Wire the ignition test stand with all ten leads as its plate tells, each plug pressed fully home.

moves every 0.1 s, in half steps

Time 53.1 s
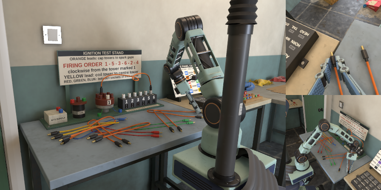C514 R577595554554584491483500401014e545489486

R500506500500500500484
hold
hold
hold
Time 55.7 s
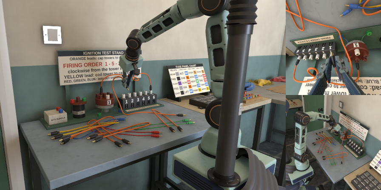C514 R475555536479575562418522447013e557472444

R383470481519510540500
R385476485519510540500
R398496502515508533500
R416520519510504525500
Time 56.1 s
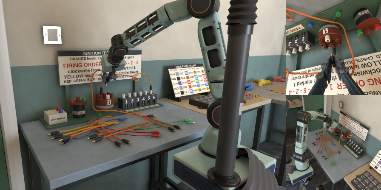C514 R450551533466559573411505454013e546474445

R443536534505502516500e435524511
R467542540503500508500
R483538535
R492530529
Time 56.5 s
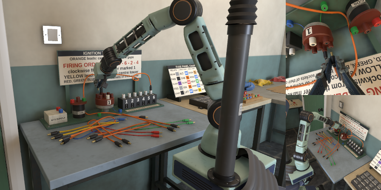C514 R441559540462555574411500455013e534479448

R497516516
hold
hold
hold
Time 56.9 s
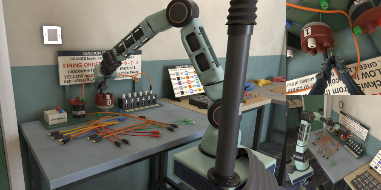C514 R440561542462555574411500455013e532480449

R496504500500500502500
R494506500
R496508500500500502500
R498508500
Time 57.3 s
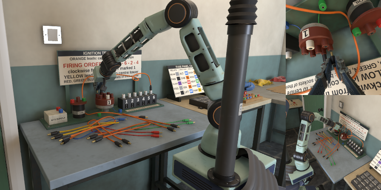C514 R439563542461555574411498455013e531480449

R500510500498500502500
R500512500
R502508498
R502506496
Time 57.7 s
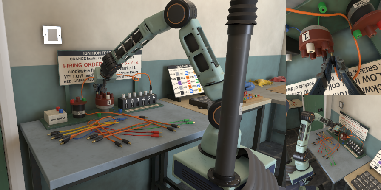C514 R440564541461555574411497455013e530480449

R498504498
R494504500
R494504504
R498504506498500500500
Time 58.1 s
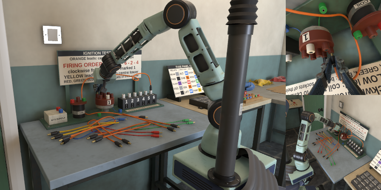C514 R439565542462556574411498455013e530481449

R502504506
R504504502
R502506500
R500508500
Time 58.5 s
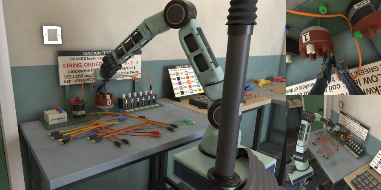C514 R439565542461555574411497455013e530481449

R498508500498500498500
hold
hold
hold
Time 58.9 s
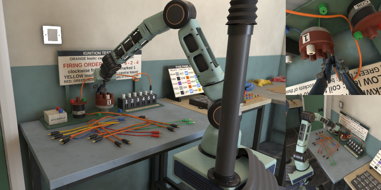C514 R439566542462556573411497455013e530481450

R500506500
R500510500
R498516500498500498500
R498518502496500498500
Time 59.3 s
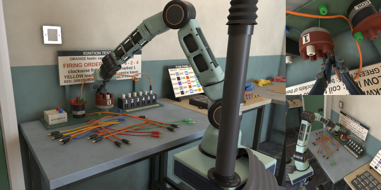C514 R439566542462556574411498455013e529481450

R498522502
R500524500
R498524500
R498528502
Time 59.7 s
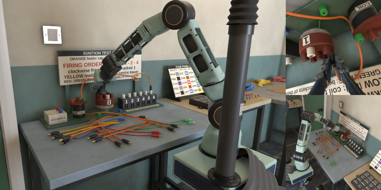C514 R439567541462556574411497455013e528481450

R498532502
R498536502
R498542502
R498546502
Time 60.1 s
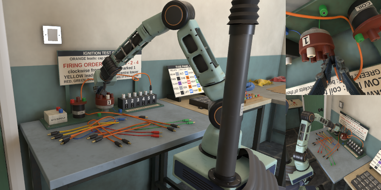C514 R440567541461554574411497455013e528482449

R498552502
R498556502
R496506504498500498500
hold
